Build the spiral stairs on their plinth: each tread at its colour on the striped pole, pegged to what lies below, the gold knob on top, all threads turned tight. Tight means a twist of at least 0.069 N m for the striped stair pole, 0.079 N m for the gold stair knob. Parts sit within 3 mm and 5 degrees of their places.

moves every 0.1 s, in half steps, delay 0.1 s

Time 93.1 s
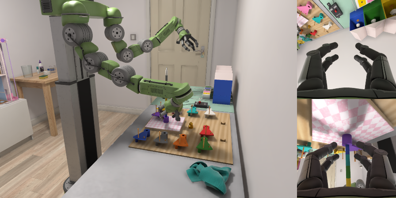C518 R526610522480570569404499474045t518470646i518531646m482529647r482471647e468553510 L580534653546571446576500566043t518530647i518471646m482470647r482530646e491529656

R497492441497532499500
R484500437495544498500
R469502455495540498500
R459498476497532499500
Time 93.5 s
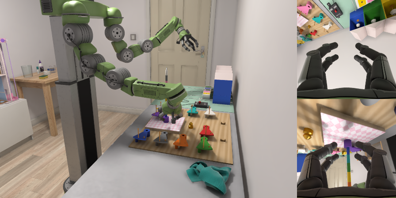C518 R524610510500572569400500500045t518470646i518530646m482530646r482470646e458559507 L580534652546571446576500565043t518530647i518471646m482470647r482530646e491529656

R445494488496532500500
R428492489494536501500
R408492481495544503500
R395490470495550503500
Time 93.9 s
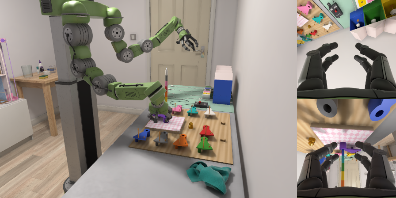C518 R509608507519575563404500529044t518470646i518530646m482530646r482470646e437568514 L580534653546571446576500565043t518530647i518471646m482470647r482530646e491529656

R401492449493550504500
R418498434492548506500e434522529 Le502498499
R448508441494538505500
R473518460496528504500
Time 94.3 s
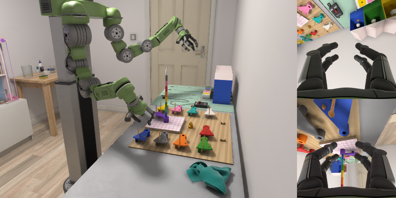C518 R493608495537579549420500560044t518470646i518530646m482530646r482470646e421573522 L579534653546571446576500565043t518530647i518471646m482470647r482530646e491529656

R490512480499514503500
hold
R497500499
hold
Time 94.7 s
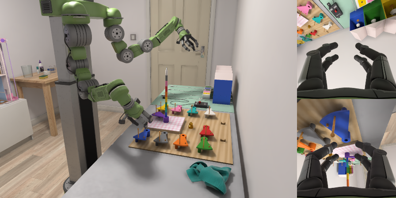C518 R492609492539580546424500565044t518470646i518530646m482530646r482470646e420574522 L580534652546571447576500565043t518530647i518471646m482470647r482530646e491529656

hold
hold
hold
R500502500
hold
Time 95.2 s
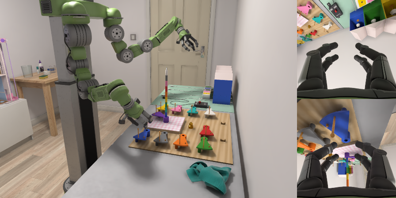C518 R492610492539580546424500565044t518470646i518530646m482530646r482470646e420574522 L580534652546571447576500566043t518530647i518471646m482470647r482530646e491529656

hold
hold
R508516512
R518534522497500499500
R520540526
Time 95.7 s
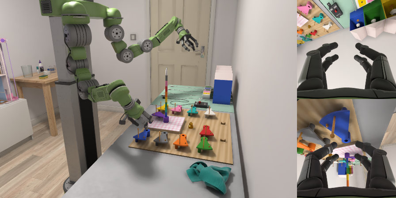C518 R493612494539580546424500565044t518470646i518530646m482530646r482470646e420576524 L580534653546571447576500566043t518530647i518471646m482470647r482530646e491529656

R518536522
R513530518
R508524512
R504512507
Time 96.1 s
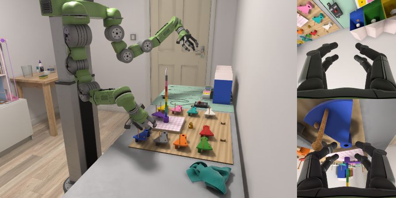C518 R497620499539580545424500565044t518470646i518530646m482530646r482470646e419578525 L580534653546571447576500566043t518530647i518471646m482470647r482530646e491529656

hold
hold
Rt500502500i500497500m500497500r500503500
Rt500504500i500495500m500495500r500505500
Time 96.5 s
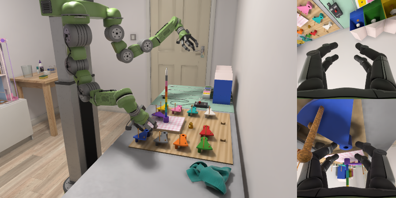C518 R498621499539580545424501565044t518470646i518530646m482530646r482470646e419579525 L580534653546571447576500566043t518530647i518471646m482470647r482530646e491529656

Rt500504500
R497500499t500504500i500495500m500495500r500505500
Rt500504500i500495500m500495500r500505500
Rt500504500i500495500m500495500r500505500
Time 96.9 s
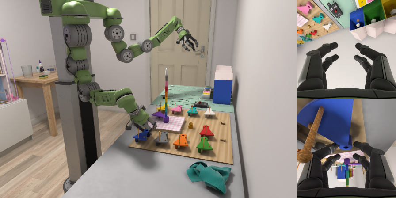C518 R498621499539580545424501565032t518475646i518524646m482523646r482477646e419579525 L580534653546571447576500566043t518530647i518471646m482470647r482530646e491529656

Rt500504500i500495500m500495500r500505500
Rt500504500i500495500m500495500r500505500
Rt500499500i500501500m500495500r500505500
Ri500501500m500495500r500505500
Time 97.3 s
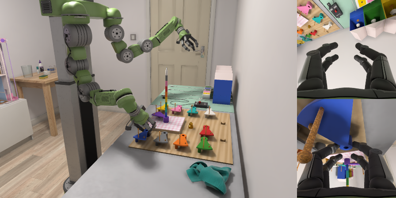C518 R498621499539580545424501565028t518478647i518521647m482518646r482482646e419579525 L580534653546571447576500566043t518530647i518471646m482470647r482530646e491529656

Rm500495500r500505500
Rm500495500r500505500
Rm500495500r500505500
Rm500495500r500505500
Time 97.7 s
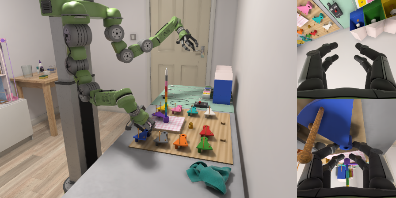C518 R498621499539580545424501565030t518476646i518522647m482512647r482488647e419579525 L580534653546571447576500566043t518530647i518471646m482470647r482530646e491529656

Rm500495500r500505500
Rm500495500r500505500
Rm500495500r500505500
Rt500505499i500491498m500493497r500507497
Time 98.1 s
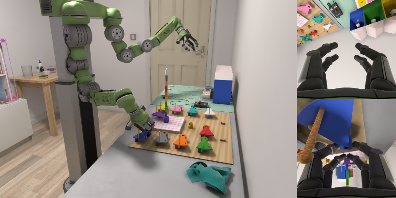C518 R498621499539580545424501565030t518476646i518522647m482507647r482493647e419579525 L580534653546571447576500566043t518530647i518471646m482470647r482530646e491529656

Rt500515496i500478492m500481490r500519490
Rt501500500i500498499m500498499r500502499
Rt500509497i500487495m500486493r500514493
Rt500518493i500475489m500475485r500525485
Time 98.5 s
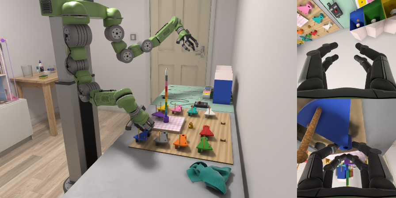C518 R498621499539580545424501565026t519477646i518519646m482506646r482494646e419579525 L580534653546571447576500566043t518530647i518471646m482470647r482530646e491529656

Rt500524490i500468484m500467479r500533479
Rr500532479
Rt500523490i500468484
hold
hold
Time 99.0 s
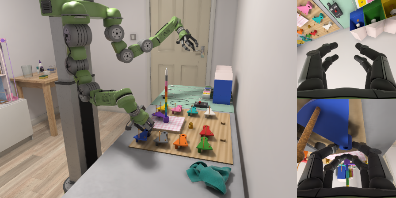C518 R498621499539580545424501565023t519479646i518518646m482505646r482495646e419579525 L580534653546571447576500566043t518530647i518471646m482470647r482530646e491529656

R497482499
R500460500500502500500
R501428502500510500500
R503402505500520500500
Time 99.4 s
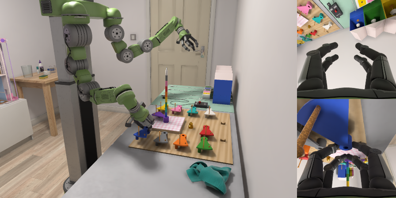C518 R498612499541580544426501568023t518479646i518518646m482505646r482495646e419576526 L580534652546571447576500566043t518530647i518471646m482470647r482530646e491529656

R508384507500528500500
R514378511501532502500
R521382514501534502500
R525386514502536499500
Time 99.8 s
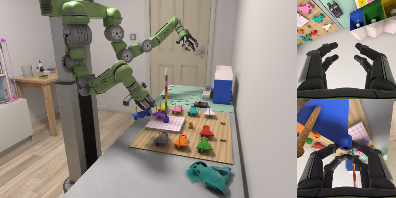C518 R502587501549581532444501583023t518479646i518518646m482505646r482495646e419569527 L580534653546571447576500566043t518530647i518471646m482470647r482530646e491529656

R527392513502536499500
R529400513503534501500
R528412511500530500500
R529422508500526500500
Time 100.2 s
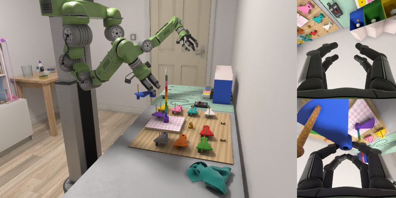C518 R508565504556581519467501594023t518479646i518518646m482505646r482495646e423561527 L580534653546571447576500566043t518530647i518471646m482470647r482530646e491529656

R532424506502526499500
R538420505502526499500e546460488
R549412509500528500500e567458487
R559404515500532500500e586452488
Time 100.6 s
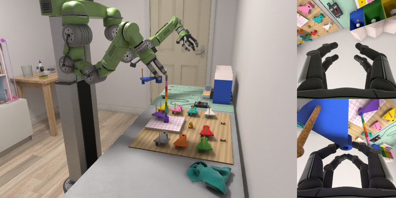C518 R518548505558581508487500599023t518479646i518518646m482505646r482495646e433552524 L580534653546571447576500566043t518530647i518471646m482470647r482530646e491529656

R562408525501532502500
R556422541503528501500
R529456566502518499500e537468533
R500488585500510500500e510502542
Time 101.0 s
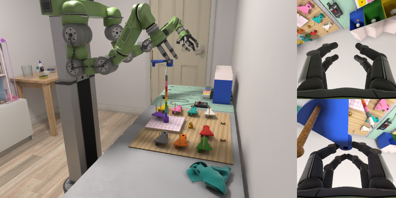C518 R529532514557582497506499600023t518479646i518518646m482505646r482495646e446541527 L580534652546571447576500566043t518530647i518471646m482470647r482530646e491529656

R480510581500508500500
R474520564502506499500
R481516534503502501500
Ri501469485
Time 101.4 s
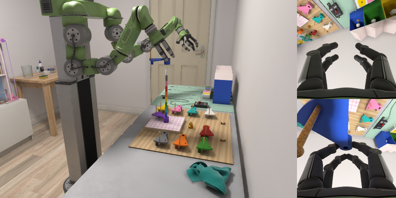C518 R526535529557582495511499599023t518479646i518518646m482505646r482495646e443545534 L580534653546571446576500566043t518530647i518471646m482470647r482530646e491529656

hold
hold
R497500499
hold
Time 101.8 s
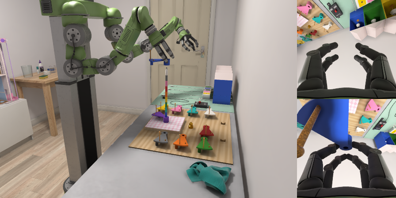C518 R526536528557582495510498599023t518479646i518519646m482505646r482495646e443545534 L580534652546571447576500565043t518530647i518471646m482470647r482530646e491529656

R496506502497500499500
R496518502494500501500
R496526502494500501500
R496528502
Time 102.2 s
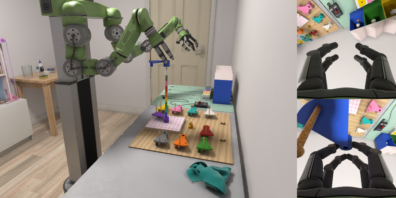C518 R526539529556582493510502599023t518479646i518519646m482505646r482495646e443548535 L580534653546571446576500566043t518530647i518471646m482470647r482530646e491529656

R497528499
R496528497
R496530497500502500500
R497536499500508500500
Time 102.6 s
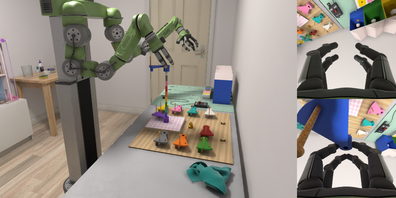C518 R526546529556582492511502599023t518479646i518519646m482505646r482495646e441553536 L580534653546571446576500565043t518530647i518471646m482470647r482530646e491529656

R497542499500512500500
R497546499500512500500
R496552497500516500500
R496560497500520500500
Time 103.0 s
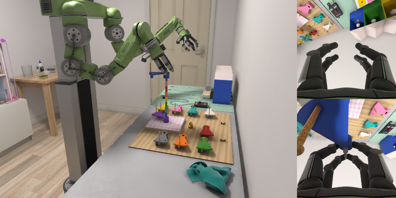C518 R526556529555582486521502598023t518479646i518519646m482505646r482495646e438560537 L580534653546571446576500566043t518530647i518471646m482470647r482530646e491529656

R496566497500520500500
R496570497500520500500
R496570497500522500500
R497570499500522500500
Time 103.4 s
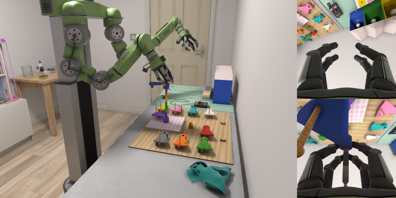C518 R526571528552582478536502593023t518479646i518519646m482505646r482495646e433568538 L580534653546571447576500566043t518530647i518471646m482470647r482530646e491529656

R496570497500522500500
R496568497500522500500
R496568497500522500500
R496570500500522500500
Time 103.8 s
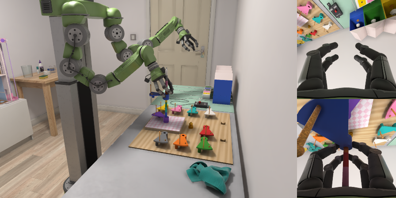C518 R525587528547583469552503586023t518479646i518519646m482505646r482495646e429573539 L580534653546571447576500566043t518530647i518471646m482470647r482530646e491529656

R496568500499516498500
R497562499499508498500t500523489i501469485
R496556497500504500500i501469485
R496550497i501469485
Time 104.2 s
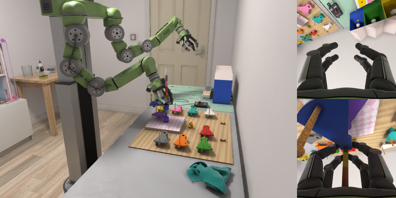C518 R525601527545582465559503581023t518480646i518519646m482505646r482495646e425576539 L580534653546571447576500566043t518530647i518471646m482470647r482530646e491529656

R497536499i501468485
R496516500t500522490i501468485
Ri501468485
Ri501468485
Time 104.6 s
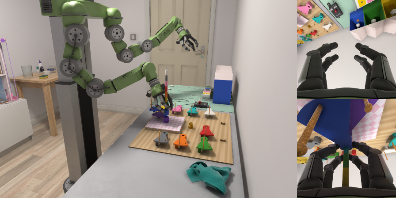C518 R525606527545582465559503581023t518480645i518519646m482505646r482495646e424577539 L580534653546571446576500566043t518530647i518471646m482470647r482530646e491529656

Ri501468484
R497502499i501468484
R497506499502498499500i501468484
R497508499i501468485
R498510496i501468485
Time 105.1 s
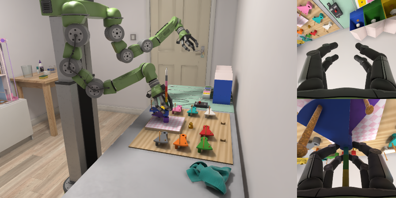C518 R525607527545582466558502581023t518480645i518519646m482505646r482495646e423578539 L580534653546571446576500566043t518530647i518471646m482470647r482530646e491529656

R499510498503500501500i501468484
R497510499i501468484
R497510499500500500500i501468484
R497506499i501468484
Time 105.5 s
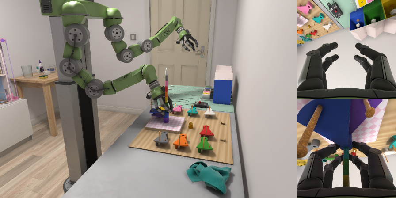C518 R525609527545583466558501581023t518480645i518519646m482505646r482495646e423578539 L580534653546571446576500566043t518530647i518471646m482470647r482530646e491529656

R497502499i501468485
Ri501468485
Ri501468485
R497500499i501468485
Ri501468485
Ri501468485
Ri501468485
Ri501468485
R497498499i501468485
Rm500469479
Rr500531479
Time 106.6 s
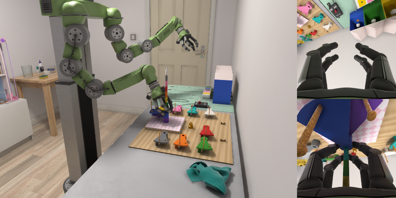C518 R525609527545583466558502581023t518480645i518519646m482505646r482495646e423578539 L580534653546571446576500566043t518530647i518471646m482470647r482530646e491529656

Rm500470479r500530479
R497500499t500514495i500480492m500482489r500518489
R499502498t500502499i500496499m500500498r500500498
Rt500499500i500501500m500505500r500495500
Rt500499500i500501500m500505501r500495501
Rt500499500i500502500m500505501r500495501
Rt500498500i500502500
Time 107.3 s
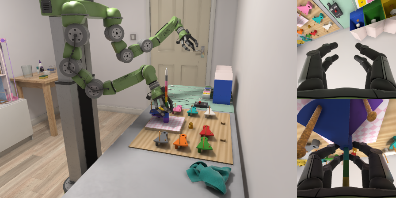C518 R525610527545583466558502581028t518478646i518521646m482509646r482491646e423578539 L580534653546571446576500566043t518530647i518471646m482470647r482530646e491529656

Rt500492500i500507500m500510500r500490500
R497496499t500488500i500511500m500519500r500481500
R494490501t500491501i500508500m500519501r500482501
R486478507t500497501i500503500
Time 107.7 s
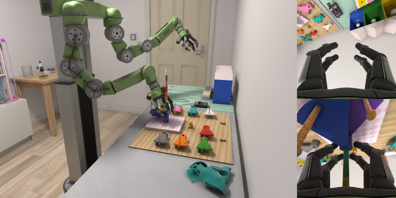C518 R525609527545583466558502581045t518468646i518529647m482522646r482478646e423578539 L580534653546571446576500566043t518530647i518471646m482470647r482530646e491529656

R476464514t500501500m500506500
R470450520t500503500r500498500
R466440526t500503500i500499500m500500499
R464434531500498500500m500499500
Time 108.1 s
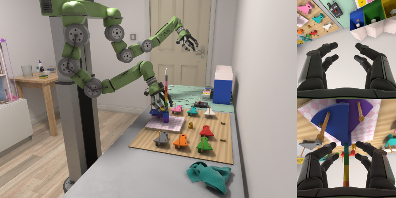C518 R520601531545583466558501581046t518468646i518531647m482531647r482469647e421576539 L580534653546571446576500565043t518530647i518471646m482470647r482530646e491529656

R471436539500494500500r500501500
R484448553500484500500
R505468563500472500500
R531490572502456499500
